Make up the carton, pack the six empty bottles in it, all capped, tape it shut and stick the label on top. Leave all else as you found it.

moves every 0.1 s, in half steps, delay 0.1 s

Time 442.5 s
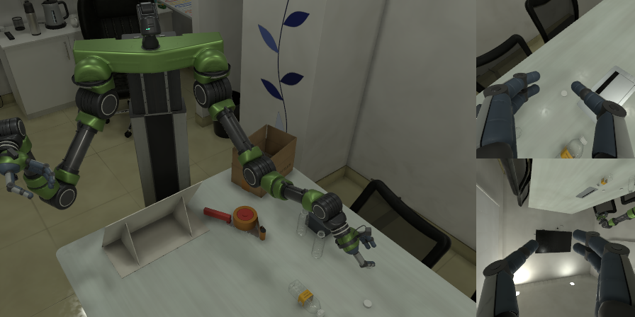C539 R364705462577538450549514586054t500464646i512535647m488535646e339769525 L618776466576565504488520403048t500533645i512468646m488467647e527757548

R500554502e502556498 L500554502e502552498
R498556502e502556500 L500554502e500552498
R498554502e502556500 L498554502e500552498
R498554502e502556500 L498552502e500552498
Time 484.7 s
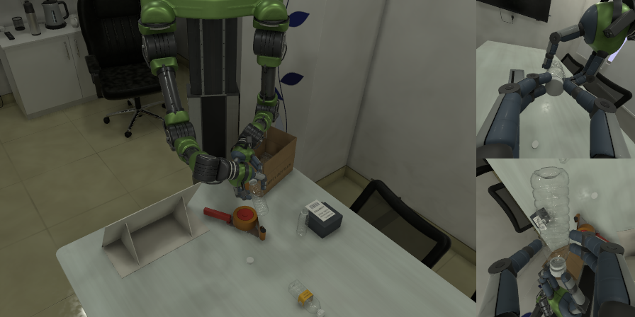C539 R521744508545585527414550488041t500470645i512529647m488528647e451730568 L518741524527512405406484471020t500520645i512486646m488479646e540759664

Rt500519494i500486496m500488496
Rt500517495m500488497
Rt500517495m500488497
Ri500486497m500488497
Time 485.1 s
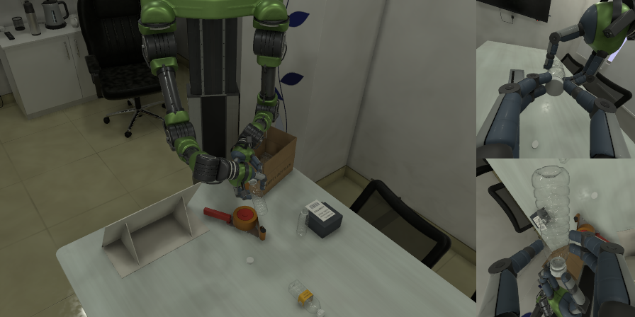C539 R521744508545585527414550488036t500474644i512527646m488527646e451730568 L518741524527512404406484471020t500520645i512486646m488479646e540759664

Rt500515496 L498500502508502477500
L496500502520508434500
L494500501530514393500
L494502501538516368500
L496502500541518360500
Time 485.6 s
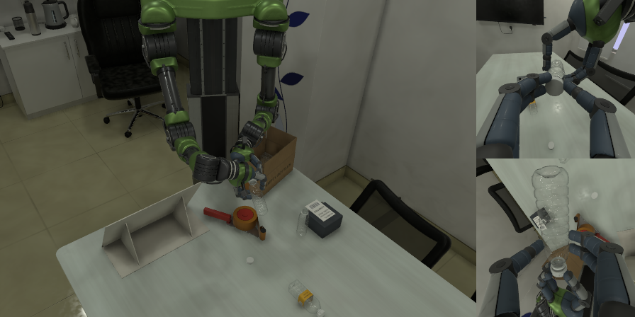C539 R521744508545585527414550488035t500475644i512527646m488527646e451730568 L517742524527511404408532478020t500520645i512486646m488479646e539759660

L498504500543516359500t500489496i500505498
L500504502543516359500t500488495m500513496
L500506502543516359500t500487495i500507497m500514496
L500506504543516357500
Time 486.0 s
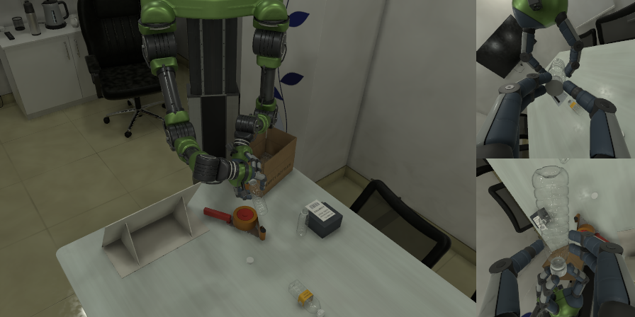C539 R521744508546585527414550488035t500474644i512527646m488526646e451730568 L517742524527511404450586496019t500519645i512486646m488479646e536760649

L500506504543516357500m500515495
L502504504543516357500
L502504504543516357500
L504502504541516358500t500492498i500503499m500512496
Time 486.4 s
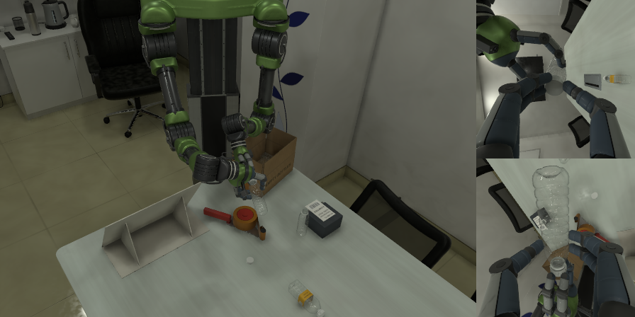C539 R521744508546585527414550488035t500474644i512527646m488526646e451730568 L517744524526512404537591521019t500519645i512486645m488479646e532760641

L506502503541516358500
L506500503541516358500
L506500503541516356500i500503499m500511496
L506498503541516356500
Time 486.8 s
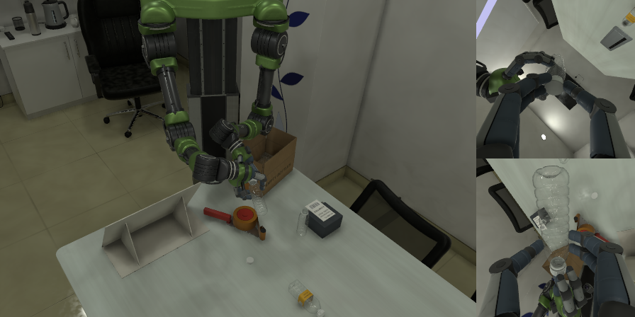C539 R521744508546585527414550488035t500474644i512527646m488526646e451730568 L518744524526513404587541529020t500520645i512486646m488479646e531760641

L508498503541518356500t500490497m500512496
L508496503541518356500t500489496i500504499
L508496503541518356500t500487495i500505498m500514495
L506494503536516372500i500506498
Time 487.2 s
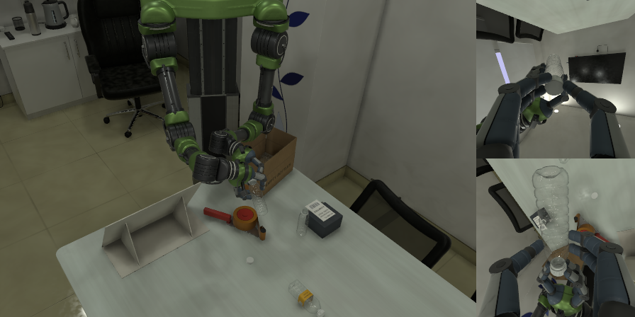C539 R521744508546585527414550488035t500474644i512527646m488526646e451730568 L519744524526513404585450517020t500519645i512486645m488479646e535760646

L504496504527512399500t500487495
L502496504519508424500
L500496502515508440500
L500496502513506447500
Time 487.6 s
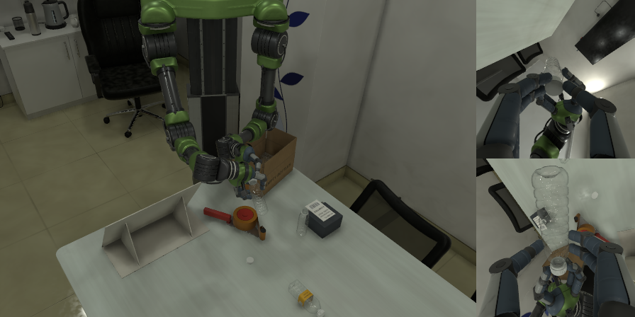C539 R521744508546585527414550488035t500474644i512527646m488526646e451730568 L520743524527513405550414503019t500519645i512486645m488479646e538760652

L500496502513506449500
L500496502512506457500
hold
L500496502503502486500
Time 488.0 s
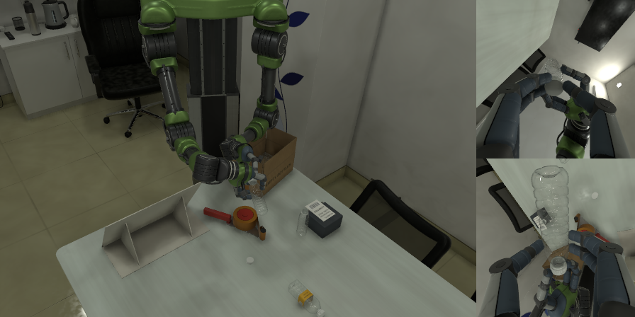C539 R521744508546585527414550488035t500474644i512527647m488527646e451730568 L520743524527513405528404495020t500519645i512486645m488479646e539760654

hold
hold
hold
Rt500513497i500487496 Lt500490497i500505499m500511497
